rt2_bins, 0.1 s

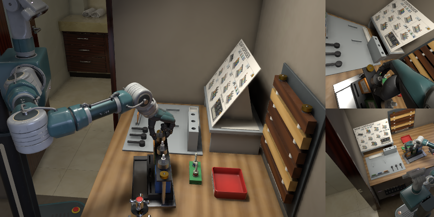R 535 -317 154, 0 0 -100, 89 46 0, 33, tips 18 27 124, 25 76 126, 7 74 125, -9 40 60, -21 39 54. Base. Camera 357 -1204 750, 18 86 -47, 98 -19 2

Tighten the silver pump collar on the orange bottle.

0 128 128 128 128 129 163 170 128 128 128 128 128 128 128 128 128 128 128 128 128 128 128 128 128 128
